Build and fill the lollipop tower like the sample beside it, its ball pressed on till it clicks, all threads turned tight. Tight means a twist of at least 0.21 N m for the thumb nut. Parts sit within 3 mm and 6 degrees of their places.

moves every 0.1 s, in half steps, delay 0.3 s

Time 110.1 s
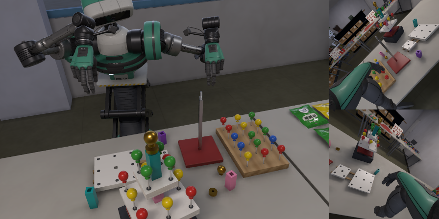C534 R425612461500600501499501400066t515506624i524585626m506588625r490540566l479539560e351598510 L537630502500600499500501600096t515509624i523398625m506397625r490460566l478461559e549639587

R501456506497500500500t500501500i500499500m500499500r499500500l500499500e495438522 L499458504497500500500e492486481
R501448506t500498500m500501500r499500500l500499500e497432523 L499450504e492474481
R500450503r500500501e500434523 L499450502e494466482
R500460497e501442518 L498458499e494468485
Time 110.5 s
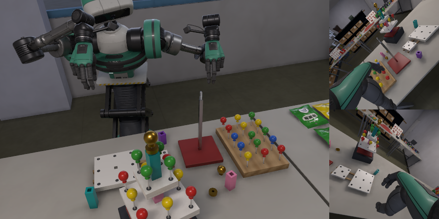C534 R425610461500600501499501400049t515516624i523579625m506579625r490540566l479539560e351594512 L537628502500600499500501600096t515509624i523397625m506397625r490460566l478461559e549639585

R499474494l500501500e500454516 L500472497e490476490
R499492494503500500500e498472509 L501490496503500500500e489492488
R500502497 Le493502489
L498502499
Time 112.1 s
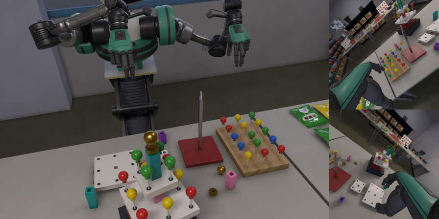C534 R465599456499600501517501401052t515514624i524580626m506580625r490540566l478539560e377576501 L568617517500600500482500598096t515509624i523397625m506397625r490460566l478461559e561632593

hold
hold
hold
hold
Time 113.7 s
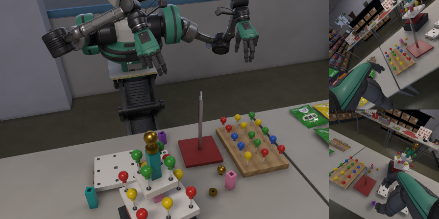C534 R489600467528592525523519405052t515514624i524580626m506580625r490540566l478539560e392583494 L576616523500600499477501597096t515509624i523397625m506397625r490460566l478461559e567632600

R553446550571512449500
R543438542576512453500
R534430532579512455500
R527426521580512457500
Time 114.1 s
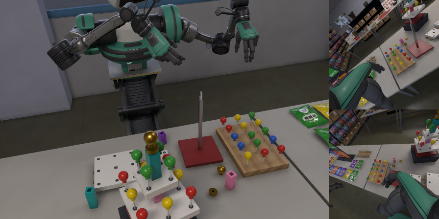C534 R505592481563553557530551419052t515514624i524580626m506580625r490540566l478539560e394594492 L576616523500600499477501597096t515509624i523397625m506397625r490460566l478461559e567632600

R517422508582510461500
R507420498584508465500
R498420486587506467500
R491422475589504468500
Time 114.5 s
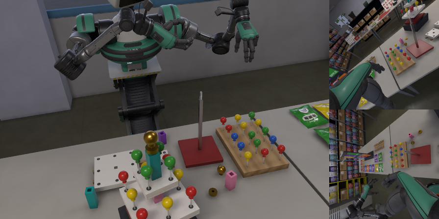C534 R513574487577492564545577455052t515514624i524580626m506580625r490540566l478539560e397605492 L576616523500600499477501597096t515509624i523397625m506397625r490460566l478461559e567632600

R486430463592500471500
R482436452592496471500
R478446444594494472500
R474456436594492475500
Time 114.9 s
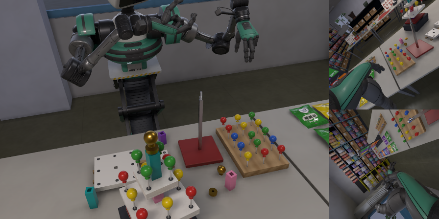C534 R513557484572445541561579500052t515514624i524580626m506580625r490540566l478539560e401614494 L576616523500600499477501597096t515509624i523397625m506397625r490460566l478461559e567632600

R472466429594488475500
R470476422595486473500
R472492419595486473500
R474504418594484475500
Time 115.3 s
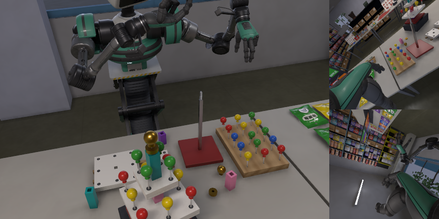C534 R508544470558419493573547550052t515514624i524580626m506580625r490540566l478539560e404621496 L576616523500600499477501597096t515509624i523397625m506397625r490460566l478461559e567632600

R475518416595482473500
R476532414595482473500
R479548417595482473500
R481562418597484475500
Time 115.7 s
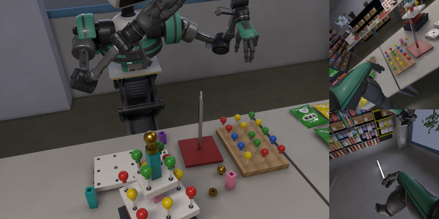C534 R500543447546438437568479570052t515514624i524580626m506580625r490540566l478539560e405625498 L576616523500600499477501597096t515509624i523397625m506397625r490460566l478461559e567632600

R484580424598488476500
R483594428600490477500
R481614437601494478500
R481630447603498483500
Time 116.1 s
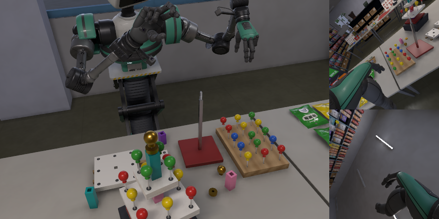C534 R496557427548486413551424540052t515514624i524580626m506580625r490540566l478539560e400625497 L576616523500600499477501597096t515509624i523397625m506397625r490460566l478461559e567632600

R482644465606502489500
R480652487606502495500
R481656518608500499500
R481654546607496503500
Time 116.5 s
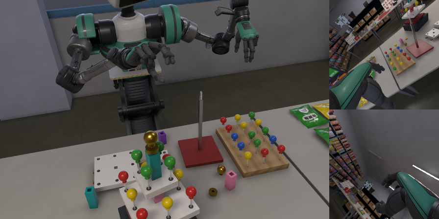C534 R492586415552544427537411473052t515514624i524580626m506580625r490540566l478539560e392622496 L576616523500600499477501597096t515509624i523397625m506397625r490460566l478461559e567632600

R485632570599490507500
R490604584586484507500
R492570581567484505500
R493544566547486505500
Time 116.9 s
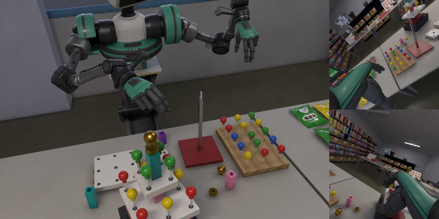C534 R487621423552583480537457417052t515514624i524580626m506580625r490540566l478539560e387623496 L576616523500600499477501597096t515509624i523397625m506397625r490460566l478461559e567632600

R491538549527492504500
R490546541512498502500
R493558548
R496568560
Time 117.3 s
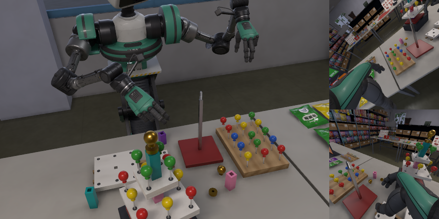C534 R485636441548584524546499411052t515514624i524580626m506580625r490540566l478539560e386626498 L576616523500600499477501597096t515509624i523397625m506397625r490460566l478461559e567632600

R496576569e459540532
R496576569
R497576562
R499576553
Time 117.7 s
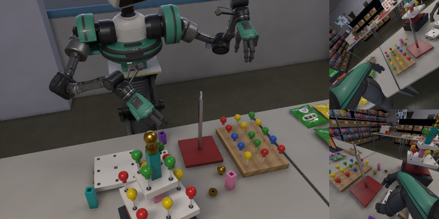C534 R483650453548584526546501411052t515514624i524580626m506580625r490540566l478539560e380634502 L576616523500600499477501597096t515509624i523397625m506397625r490460566l478461559e567632600

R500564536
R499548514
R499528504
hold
